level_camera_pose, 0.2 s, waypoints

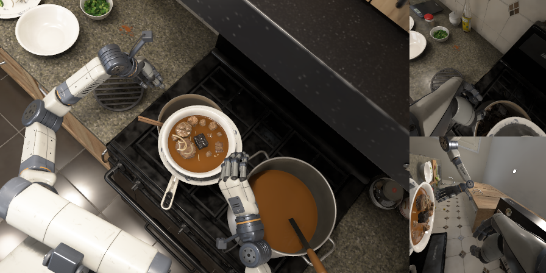R 213 922 284, 30 27 92, -75 -53 40, 18, tips 15 31 124, 21 63 125, 4 63 125, -12 64 122, -28 65 109. L 6 1048 564, 68 69 -26, 23 -54 -81, 18, tips 15 -30 124, 21 -63 125, 4 -63 126, -12 -64 122, -28 -65 109. Camera 1300, 13 93 35, 99 -14 0
R553730321530527592425447540018t500500500i500500500m500500500r500500500l500500500 L501762391568569474523446419018t500500500i500500500m500500500r500500500l500500500

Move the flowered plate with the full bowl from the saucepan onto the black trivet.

R553736321530535589443432546017i500500501m500500501 L507763392568568473529441424018i500499500
